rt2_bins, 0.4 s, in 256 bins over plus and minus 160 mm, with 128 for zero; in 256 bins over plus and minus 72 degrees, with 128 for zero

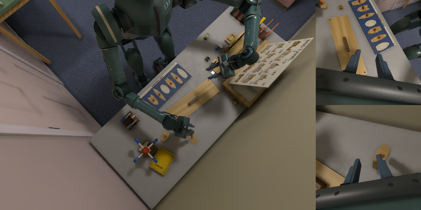R 661 -80 802, 44 47 -77, 72 -69 -1, 38. L 451 138 932, -24 -59 -78, -93 37 0, 38. Base. Camera 614 -261 1827, -17 9 -98, 50 87 -1

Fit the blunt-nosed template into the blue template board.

0 151 124 120 129 127 126 167 128 128 128 128 128 128 168 128 128 128
